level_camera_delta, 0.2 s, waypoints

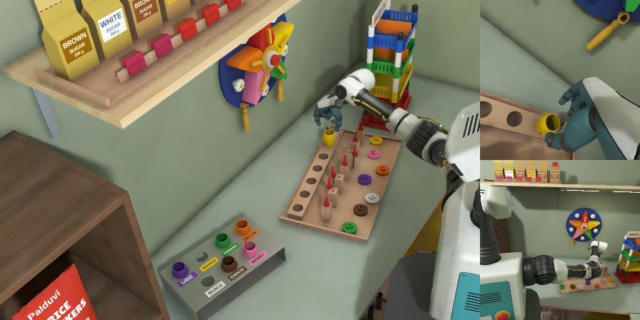R 183 1127 1475, 0 100 -1, -80 0 59, 35, tips 15 12 124, 14 82 126, 6 43 74, -10 40 66, -21 40 59. Base. Camera 1250, -7 65 76, 99 10 0

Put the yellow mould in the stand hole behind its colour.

R506506511501502500500t500500500i500500500m500500500r500500500l500500500 B500500500
